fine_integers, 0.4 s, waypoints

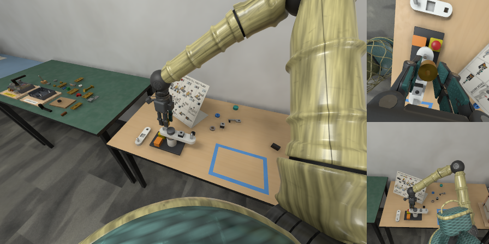R 654 -76 187, 1 0 -100, 75 -66 1, 35. Base. Head -16 45. Camera 128 -23 697, 68 -19 -71, -27 -96 0
65422,-7615,18656,28547,12997,68,3523,0,0,0,-2784,7862

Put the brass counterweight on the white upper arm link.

65586,-5669,16981,28122,13915,78,2561,-2,2,0,-2765,7858
